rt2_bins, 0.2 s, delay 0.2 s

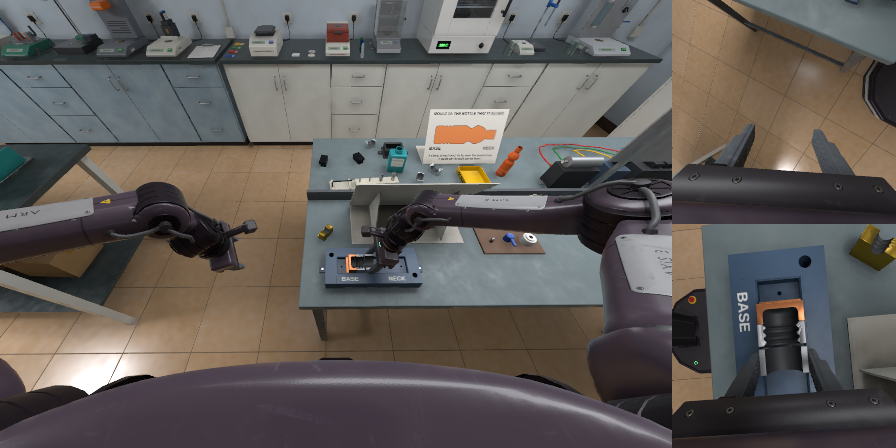R 464 -113 61, 0 34 -94, 100 1 0, 55. L 435 275 173, 34 5 -94, -88 -34 -34, 70. Base. Head 0 53. Camera 130 1 720, 59 0 -80, 0 -100 0

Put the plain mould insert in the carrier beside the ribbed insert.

0 128 128 127 128 128 128 92 128 128 128 128 128 128 92 128 128 128 128 128
